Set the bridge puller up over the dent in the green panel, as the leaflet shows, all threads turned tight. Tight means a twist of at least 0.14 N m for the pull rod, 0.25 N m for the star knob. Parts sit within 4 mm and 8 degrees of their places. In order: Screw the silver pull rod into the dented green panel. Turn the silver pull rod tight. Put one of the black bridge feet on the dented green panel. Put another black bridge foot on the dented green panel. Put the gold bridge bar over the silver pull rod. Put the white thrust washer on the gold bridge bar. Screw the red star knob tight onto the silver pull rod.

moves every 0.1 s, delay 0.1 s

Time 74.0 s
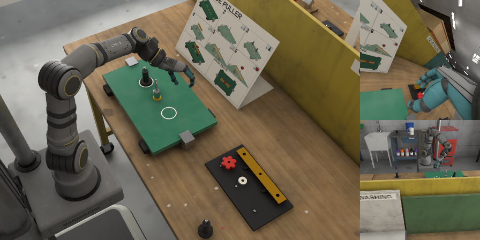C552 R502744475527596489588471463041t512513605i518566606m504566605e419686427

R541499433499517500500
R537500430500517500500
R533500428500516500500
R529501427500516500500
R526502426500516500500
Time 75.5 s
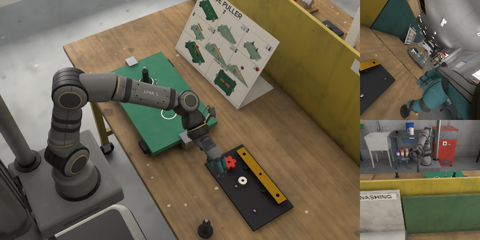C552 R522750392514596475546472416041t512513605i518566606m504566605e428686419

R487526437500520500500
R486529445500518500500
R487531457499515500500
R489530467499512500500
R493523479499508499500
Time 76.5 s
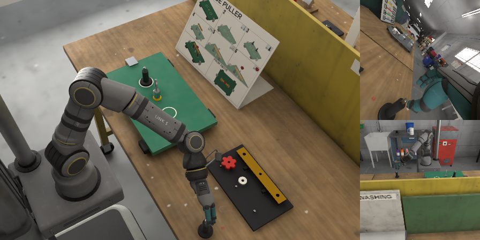C552 R516764369507596472522471407041t512513605i518566606m504566605e437690424

hold
hold
hold
R500500501
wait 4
R500509500
R500518500
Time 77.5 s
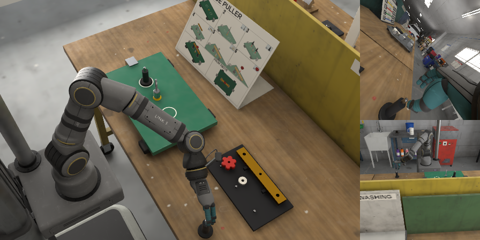C552 R516764369507596472522471407041t512513605i518566606m504566605e437690425

R500528500
R500534500
R501535500
R500533500
R500528500
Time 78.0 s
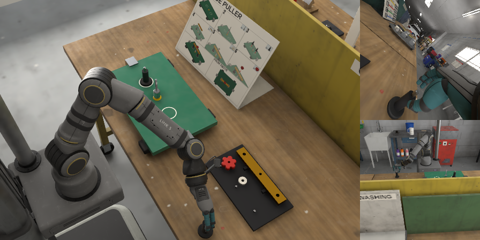C552 R516776369507596471522471407041t512513605i518566606m504566605e443694429

R500522500
R500514500
R500508500
hold
hold
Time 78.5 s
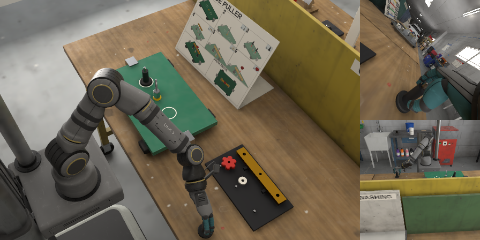C552 R516782370507596472522471407041t512513605i518566606m504566605e446697431

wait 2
Rt500506500i500494500m500495500
hold
Ri500494500m500495500
Rt500505500i500493500m500495500
Rt500505500i500493500m500495500
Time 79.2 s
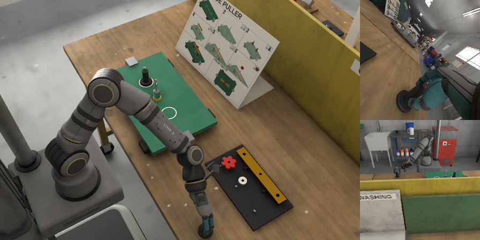C552 R516782370507596472522471407030t513518605i518559606m504561605e446697431

Rt500505500i500493500m500495500
Rt500505499i500498499m500495500
Rt500500499m500495500
Rt500502499i500496499m499500500
Rt501506499i499493499m500500499
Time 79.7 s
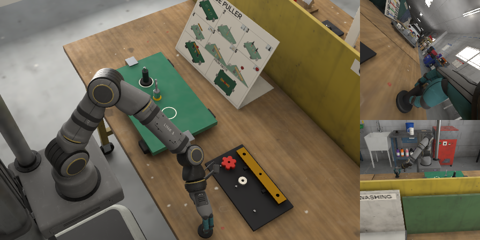C552 R516782370507596472522471407021t512521604i518555605m504554606e446697431

Rt501511498i499491498m500499499
Rt501511498m500498499
R501495500t501509498i500493498
R500488500t501508498
R499480505500498501500
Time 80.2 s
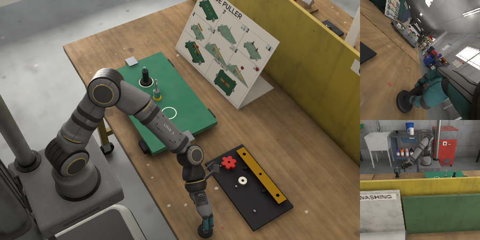C552 R516781370507596472522471407019t513522604i518553606m503555605e446697431

R496474514501496501500
R493472526501492501500
R489473537502489502500t501509498
R487475549502485502500t501510498i499492498
R487477558502483502500t501511497i499491497m500497499
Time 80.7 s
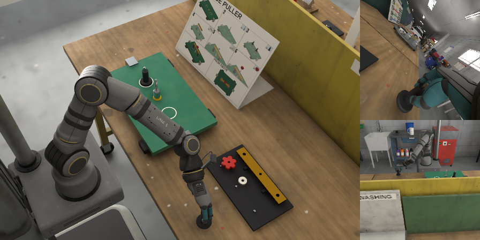C552 R514772377508596473530472409019t513522604i518553606m503555605e434689426

R490480566502480502500
R495482571502479502500t501512497
R499485574502478502500
R500487575502478502500
R499489576502479502500
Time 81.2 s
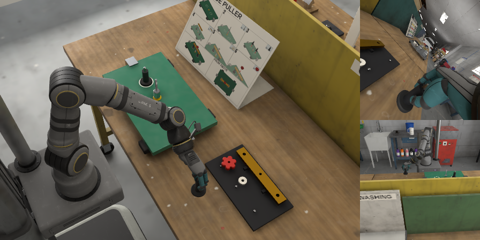C552 R511765402512597478553475419019t512522604i518552605m503554605e423685419

R496490576502479502500
R492492576502480501500
R488494575502480501500
R484495574502480501500
R480496573501480500500
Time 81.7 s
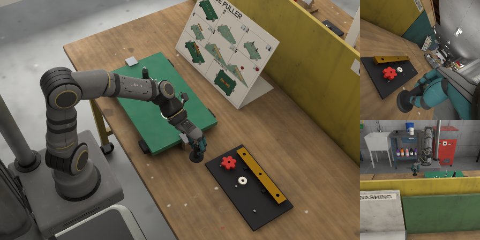C552 R509762430516597484573477435019t512522604i518552605m503554605e421684419

R475497572501480500500
R471499571501480500500
R468500568501480500500
R465501563501480500500
R465503557501481499500
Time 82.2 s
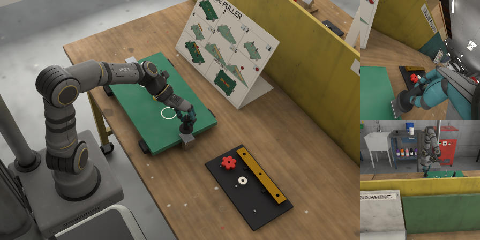C552 R499761457519598489587478455019t512522604i518552605m503554605e418684421

R466505550501482499500
R470507542500484499500
R474510533500487499500
R481510523500490500500
hold
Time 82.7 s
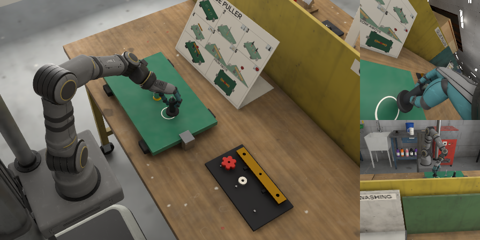C552 R487763475523597494594476475019t512522604i518552605m503554605e417685423

R495504506
Rt503512497i499492498
hold
hold
hold
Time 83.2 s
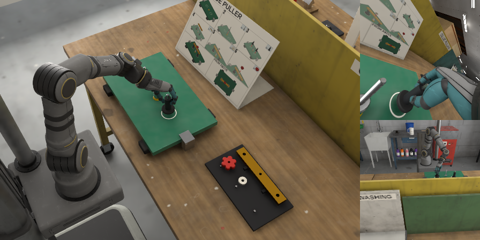C552 R485765477523597495595477478019t513522604i518553606m503554605e416685424

hold
hold
R501499499
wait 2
R502507499501500499500
R502514499
R502518499
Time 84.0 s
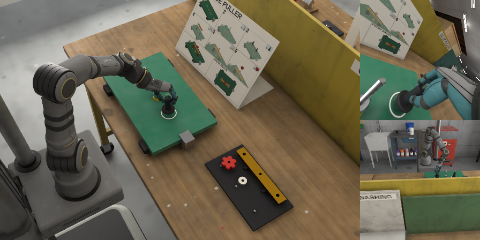C552 R485766477523597495595476478019t513522604i517553606m503554605e417685424

R502517500
hold
R501506500t501512497
hold
hold
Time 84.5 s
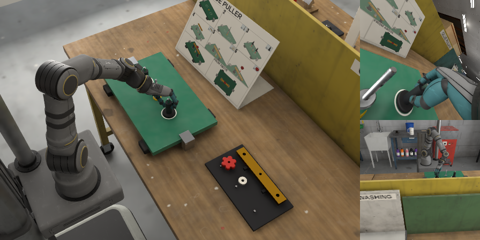C552 R486771477524597496595476478019t513522604i517553606m503554605e417685427

hold
Rt500506499i500496499m500499500
R501500499t501500500i500499500m500499500
R501499499t500499500i500501500m500501500
R501497499t500498500i500502500m500502500
R501490500t500498500i500502500m500503500
R501481500t500497500i500503500m500503500
R501469499t500493500i500510499m500508500
R504461496501500501500t500489500i500514499m500512500
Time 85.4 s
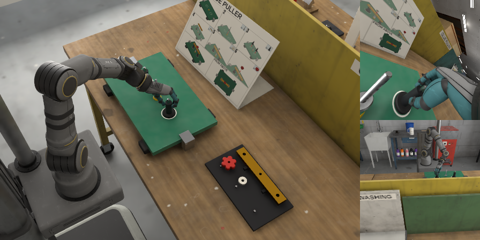C552 R486766477524597496595476478029t512517605i518559606m503559605e417685424

R516462487501498505500t500492500
R530468476501496510500i500506500m501506500
R544478466501493512500
R553487458500490511500
R558493454500488507500
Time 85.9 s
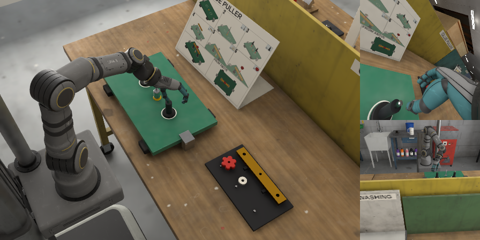C552 R496755469513599498598487483047t512510605i518570605m504569605e417683415

R560498451500486504500
R560501451500485501500
R560503450501485500500
R560505450500484499500
R560506450500484498500
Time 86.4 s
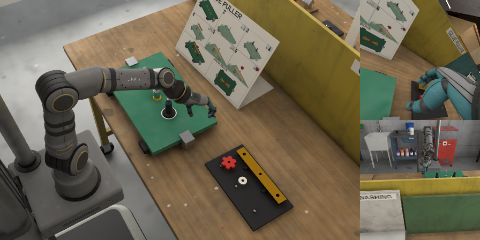C552 R517756452508600500600492502047t512510605i518570605m504569605e421684416

R561508450500483497500
R561510449500483497500
R562512449500483497500
R560515450500482498500
R558518453500482499500
